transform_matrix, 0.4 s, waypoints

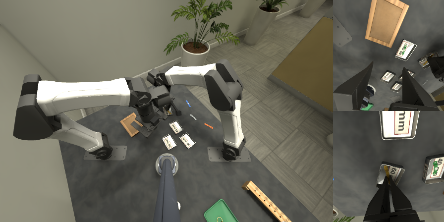R 306 0 14, 10 9 -99, -66 75 0, 7. L 179 104 96, -5 -8 -100, 77 -64 1, 75. Camera -91 1 631, 53 1 -85, 1 -100 0
right matrix: -0.742 -0.663 0.098 0.306 -0.657 0.748 0.091 0.000 -0.134 0.003 -0.991 0.014; gripper: 0.007
left matrix: 0.634 0.772 -0.049 0.179 0.768 -0.636 -0.081 0.104 -0.094 0.013 -0.996 0.096; gripper: 0.075

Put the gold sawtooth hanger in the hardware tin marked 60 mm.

right matrix: -0.746 -0.657 0.106 0.304 -0.651 0.754 0.092 -0.002 -0.140 0.000 -0.990 0.016; gripper: 0.022
left matrix: 0.625 0.779 -0.046 0.179 0.775 -0.627 -0.077 0.104 -0.089 0.012 -0.996 0.096; gripper: 0.074
